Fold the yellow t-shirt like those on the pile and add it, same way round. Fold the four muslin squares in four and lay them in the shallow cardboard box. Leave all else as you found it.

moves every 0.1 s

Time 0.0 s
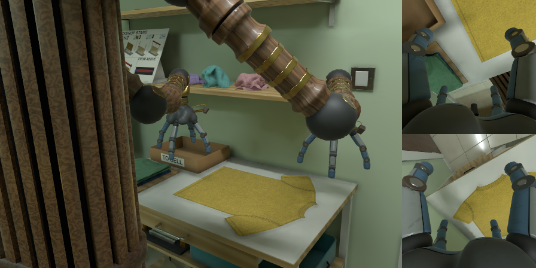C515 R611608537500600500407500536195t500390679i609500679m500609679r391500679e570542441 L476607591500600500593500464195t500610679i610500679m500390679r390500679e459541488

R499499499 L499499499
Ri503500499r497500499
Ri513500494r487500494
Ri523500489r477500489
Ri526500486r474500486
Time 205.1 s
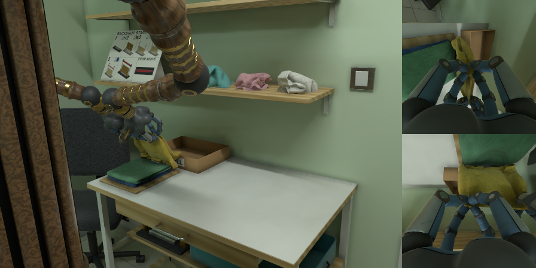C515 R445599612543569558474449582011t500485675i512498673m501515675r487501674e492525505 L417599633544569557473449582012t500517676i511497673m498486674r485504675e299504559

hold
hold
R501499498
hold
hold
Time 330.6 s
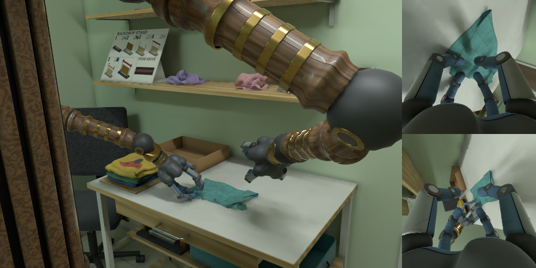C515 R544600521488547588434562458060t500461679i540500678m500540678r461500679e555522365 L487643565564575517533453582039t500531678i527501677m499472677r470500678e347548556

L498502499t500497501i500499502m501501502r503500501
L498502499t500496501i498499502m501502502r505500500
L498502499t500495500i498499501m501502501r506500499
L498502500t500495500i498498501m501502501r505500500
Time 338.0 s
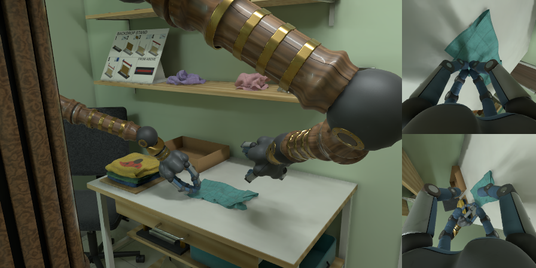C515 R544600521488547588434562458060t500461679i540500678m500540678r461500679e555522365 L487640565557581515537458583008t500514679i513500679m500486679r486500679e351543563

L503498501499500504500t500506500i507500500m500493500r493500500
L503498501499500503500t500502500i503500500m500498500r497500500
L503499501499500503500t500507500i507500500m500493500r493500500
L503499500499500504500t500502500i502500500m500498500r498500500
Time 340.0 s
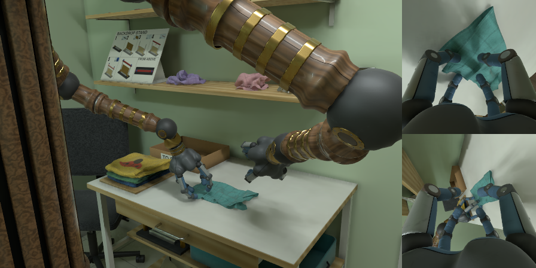C515 R544600521488547588434562458060t500461679i540500678m500540678r461500679e555522365 L492643566539591510545471585061t500541679i540500678m500460678r460500679e369536572

L499500500500500500500
L499497501i502499502m500498501
L500494502
L503495504i501500501m500499500
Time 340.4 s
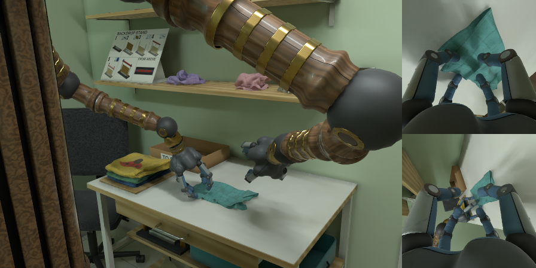C515 R544600521488547588434562458060t500461679i540500678m500540678r461500679e555522365 L492641567539591510545471585062t500541679i542499680m500459679r460500679e369535573

L505498505i499500499
L503501504
L501502501
hold
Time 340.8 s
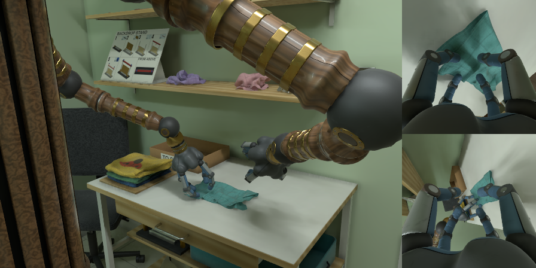C515 R544600521488547588434562458060t500461679i540500678m500540678r461500679e555522365 L494642568539591510545471585062t500541679i541500679m500459679r460500679e371535573

hold
hold
L498500500
L498502500
L499502500
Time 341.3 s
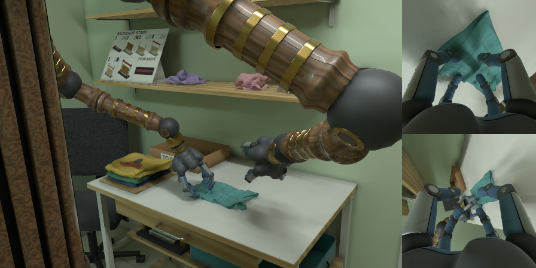C515 R544600521488547588434562458060t500461679i540500678m500540678r461500679e555522365 L493642568539591510545471585062t500541679i540500678m499459679r460500679e371535573

L499502499
Lm501500500
L499502500i501500501
Lm501499501
hold
Li503499501m501498501
L499502500
Lm501497501
Li504499502
Lm502496502
hold
Li505499502m502496502
Lt500498499i500499500m501501500r502500499
L498503500t500495498i494499498m500506498r507500498
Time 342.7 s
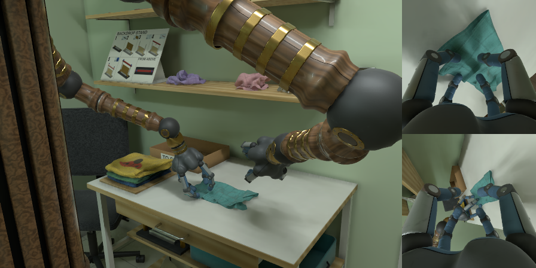C515 R544600521488547588434562458060t500461679i540500678m500540678r461500679e555522365 L493643568539592510545471585060t500540679i539501678m500461678r460500678e372535573

Lt500496500i497499500m500502500r503500500
L498502499t500496499i494499498m500506498r506500498
L497501499t500501501i502500502m501498502r499500501
L497501499t500500501i501500501m501499501r501500500
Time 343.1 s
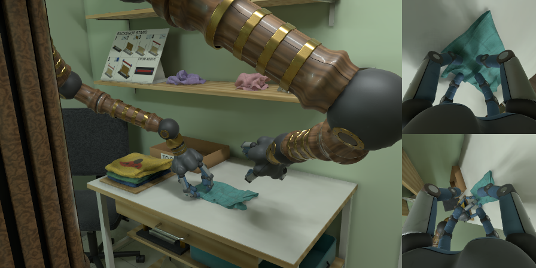C515 R544600521488547588434562458060t500461679i540500678m500540678r461500679e555522365 L493644568539591510545471585049t500536678i533501677m499467677r465500677e371536573

L497501500t500494498i493499498m501507498r508500497
L497502500t500499501i502499502m501499502r500500501
L497501499t500497501i500499502m501501502r501500502
L497500499i501499503r500500503
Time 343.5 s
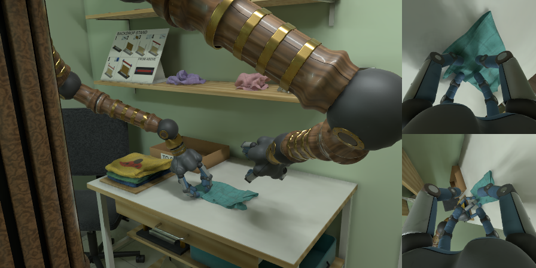C515 R544600521488547588434562458060t500461679i540500678m500540678r461500679e555522365 L492644568539591510545471585044t500534679i531501677m500470677r467500678e371536573

L497502500t500495500i499499502m500501502r503500501
L497502500t500497499i499499500m501501500r504500499
L497502500t500491496i490499495m501511495r513500494
L497502500t500498500i500499501m501500501r502500500
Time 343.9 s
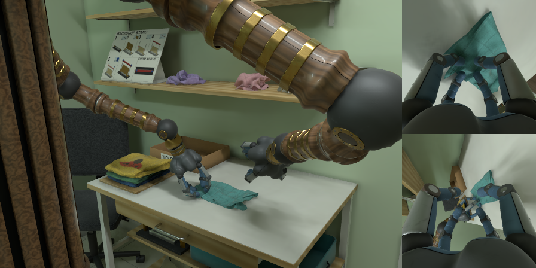C515 R544600521488547588434562458060t500461679i540500678m500540678r461500679e555522365 L492644568539591510545471585034t500528677i526501676m499475677r472500677e370536572

L497501500t500498501i500499502m501500502r502500501
Lt500500502i502499503m500498503r499500503
L497500499t500499500i501499501m501499501r502500500
Lt500493497i492499497m501508497r511500495
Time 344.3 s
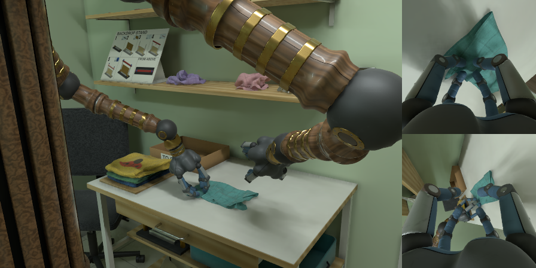C515 R544600521488547588434562458060t500461679i540500678m500540678r461500679e555522365 L491644567539591510545471585029t500526678i523501677m499477677r474500679e369536572

L499501500t500499500i502499501m501499501r502500499
Lt500496498i496500498m500505498r506500497
Lt500495498i494500497m500507497r507500497
Lt500495498i495500498m500506497r507500497
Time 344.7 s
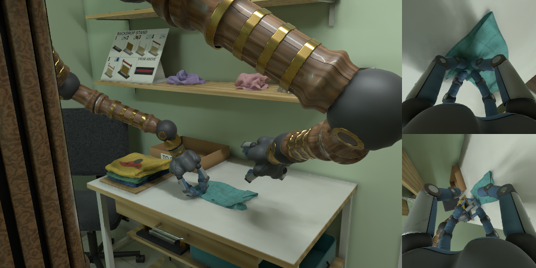C515 R544600521488547588434562458060t500461679i540500678m500540678r461500679e555522365 L491645567539591510545471585018t500520676i519500675m500482675r482500675e370536572

Lt500498499r503500499
Lt500500501i500500501m500499501r500500501
Lt500502501i503500502m500497502r497500502
L498500500t500499500i499500500m500501500r501500500
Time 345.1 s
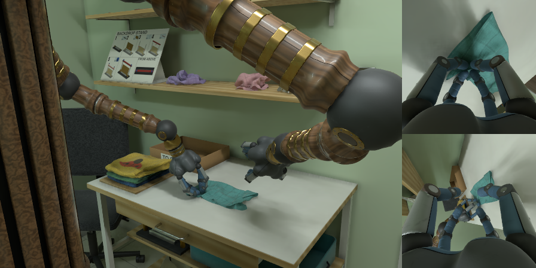C515 R544600521488547588434562458060t500461679i540500678m500540678r461500679e555522365 L491645567539591510545471585015t500519676i517500675m500484675r484500675e370536572

Lt500496499i495500498m500505498r505500498
L497500499t500492496i488500494m500512494r512500494
L497500499t500490494i485500491m500515491r515500491
L497501500t500487493i481499488m501519488r519500488
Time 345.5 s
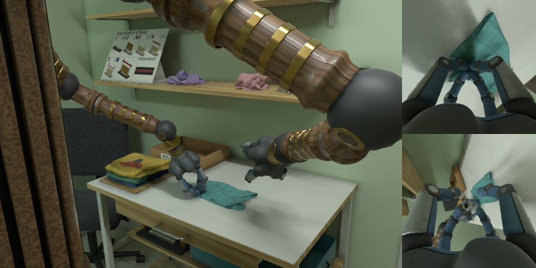C515 R544600521488547588434562458060t500461679i540500678m500540678r461500679e555522365 L490645567539591510545471585007t500515675i513502673m498489673r488500673e369536572

Lt500487493i481498488
L498501499t500486491i480497486m502520486r521501486
L497501499t500485491i480496487m502522485r523501485
hold
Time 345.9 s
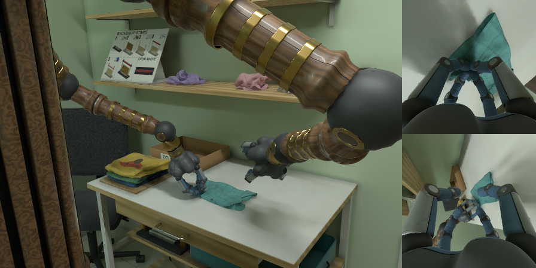C515 R544600521488547588434562458060t500461679i540500678m500540678r461500679e555522365 L490646567539591510545471585005t500514675i510504672m498489673r488499673e368536572

L498500499
L499501499t500485490i480496486
Lr524501484
hold
Lm502523485
Lt500484490
Lm502523484
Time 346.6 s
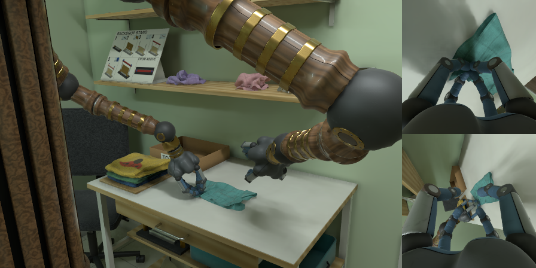C515 R544600521488547588434562458060t500461679i540500678m500540678r461500679e555522365 L490646567539591510545471584005t500514675i510504673m498489674r488499674e368537572

Li479496486
L499497500i479496485
L499493500
L500487500
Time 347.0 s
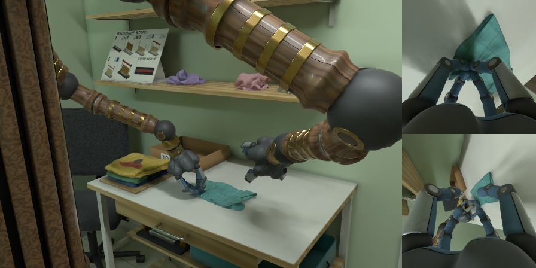C515 R544600521488547588434562458060t500461679i540500678m500540678r461500679e555522365 L490644567539591510545471585005t500513675i510504673m498489674r488499674e368536572

L501481500
L501478500
L501478500
L501479500
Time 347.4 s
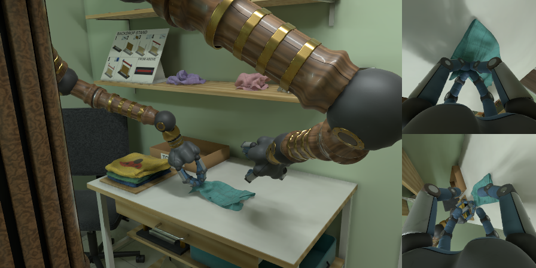C515 R544600521488547588434562458060t500461679i540500678m500540678r461500679e555522365 L491634567539591510545471584005t500513675i510504673m498489674r488499674e367532575

L501481500
L501485500
L500489500
L500493500
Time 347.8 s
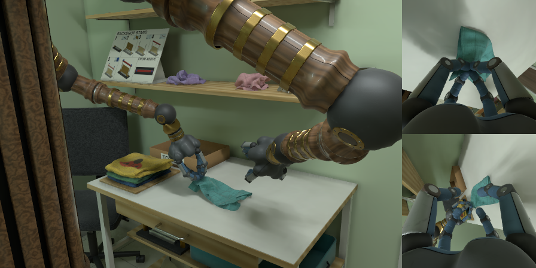C515 R544600521488547588434562458060t500461679i540500678m500540678r461500679e555522365 L491629567539591510545471585005t500513675i510504673m498489674r488499674e367529577

hold
L499499499
hold
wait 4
L500492499
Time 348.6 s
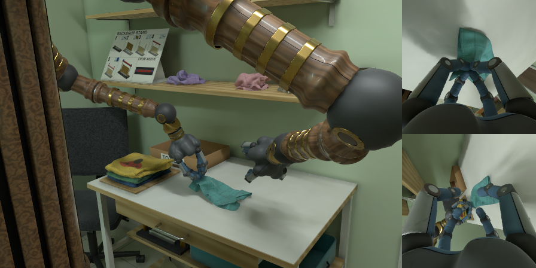C515 R544600521488547588434562458060t500461679i540500678m500540678r461500679e555522365 L491628567539591510545471585005t500513675i510504673m498489674r488499674e367529578

L502484498500500499500
L505477497501500498500e499497502
L506471495501500497500
L506468495
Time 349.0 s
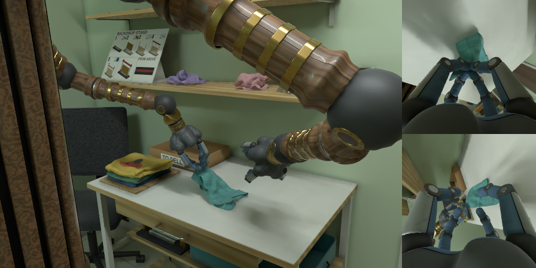C515 R544600521488547588434562458060t500461679i540500678m500540678r461500679e555522365 L494617566542590511544469584005t500513675i510504673m498489674r488499674e366527579

L506468497500500498500
L506468497500500497500
L506468497501500497500
L505468497501500497500
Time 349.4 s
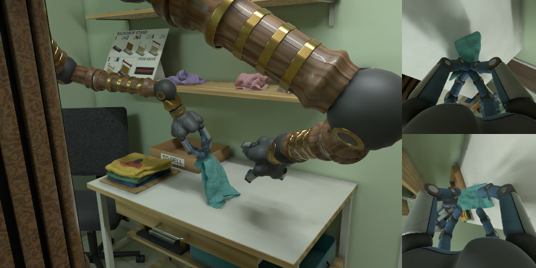C515 R544600521488547588434562458060t500461679i540500678m500540678r461500679e555522365 L498603564545588512543466584005t500513675i510504673m498489674r488499674e366522582

L503467498500500497500
L502468500500500498500
L501468501501500498500
L500468500501500497500
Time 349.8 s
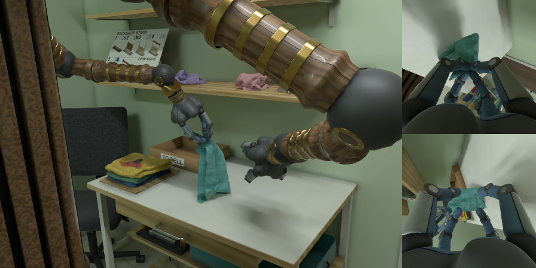C515 R544600521488547588434562458060t500461679i540500678m500540678r461500679e555522365 L499588564548586513541464584005t500513675i510504673m498489674r488499674e366517585

L500467502500500497500
L500467502500500497500e496490505
L500467501501500497500e498492504
L500468501501500497500
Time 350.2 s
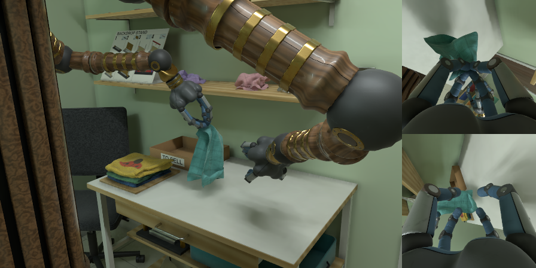C515 R544600521488547588434562458060t500461679i540500678m500540678r461500679e555522365 L500574565552584514540461583005t500513675i510504673m498489674r488499674e364513587

L501468502500500497500
L501468502500500497500
L500467502501500497500
L500467501
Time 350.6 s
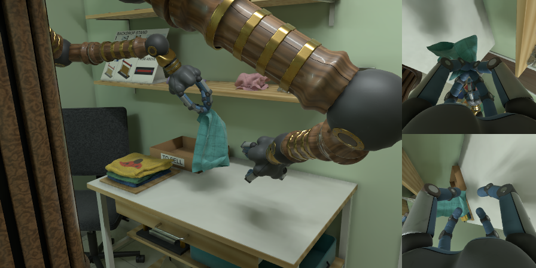C515 R544600521488547588434562458060t500461679i540500678m500540678r461500679e555522365 L500559566556582515538459583005t500513675i510504673m498489674r488499674e363507589

L500468502501500498500
L500468501501500497500
L500467501500500497500
L500466502500500497500
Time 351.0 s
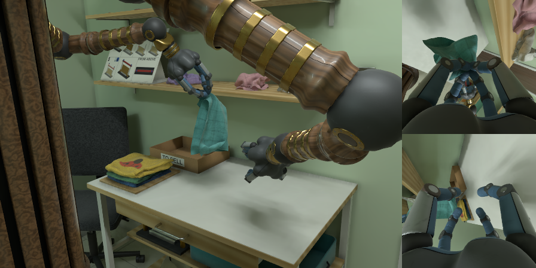C515 R544600521488547588434562458060t500461679i540500678m500540678r461500679e555522365 L501545567559580515536457583005t500513675i510504673m498489674r488499674e362500592

L501468502501501497500
L500471502501500497500
L500475502
L500481501500500498500
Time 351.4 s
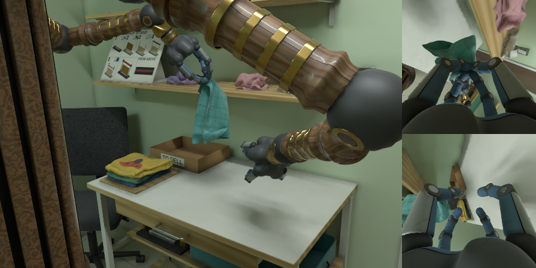C515 R544600521488547588434562458060t500461679i540500678m500540678r461500679e555522365 L502533568561577516535455582005t500513675i510504673m498489674r488499674e362494593

L500486500
L499492500
hold
hold
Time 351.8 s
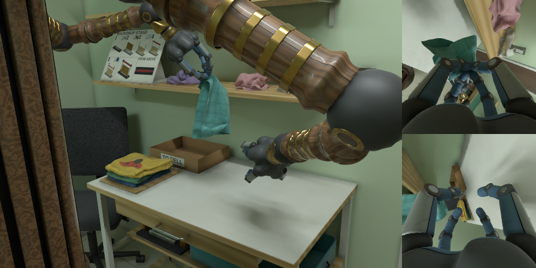C515 R544600521488547588434562458060t500461679i540500678m500540678r461500679e555522365 L502530568562577516535455582005t500513675i510504673m498489674r488499674e362492594

hold
hold
L498500499
hold
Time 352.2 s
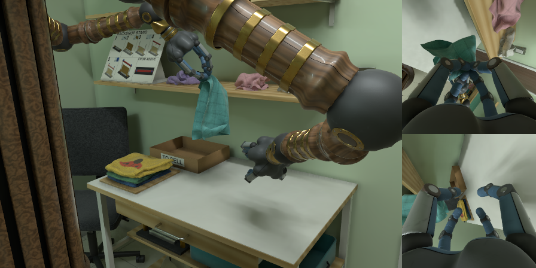C515 R544600521488547588434562458060t500461679i540500678m500540678r461500679e555522365 L502530568562577516535455582005t500513675i510504673m498489674r488499674e362492594

hold
L498499500
hold
hold
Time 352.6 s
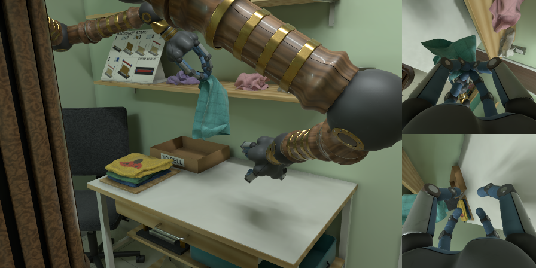C515 R544600521488547588434562458060t500461679i540500678m500540678r461500679e555522365 L502530568562577516535455582005t500513675i510504673m498489674r488499674e362493594

hold
hold
hold
hold
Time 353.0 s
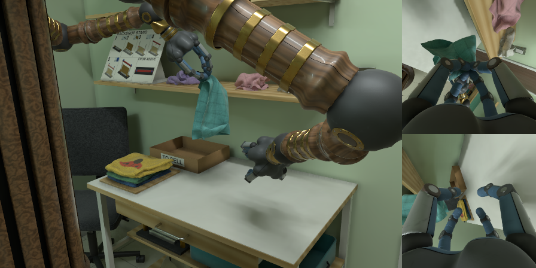C515 R544600521488547588434562458060t500461679i540500678m500540678r461500679e555522365 L502530568562577516535455582005t500513675i510504673m498489674r488499674e362492594

hold
hold
R497497499 L499499499500498499500
R495494499501499500500 L499499499500494499500
R493492500503499500500 L500500499500491500500
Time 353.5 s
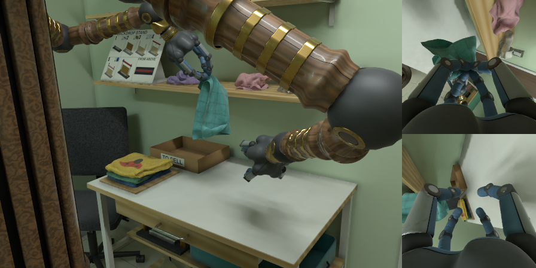C515 R543598521488546588434563458060t500461679i540500678m500540678r461500679e555521364 L502530568562576520529455584005t500513675i510504673m498489674r488499674e363493594

R493491500504499500500 L502499499500488500500
R493490499504499501500 L502499499501487500500
R492489499504499501500 L501499498501487500500
R491489499504499500500 L501499499500487500500
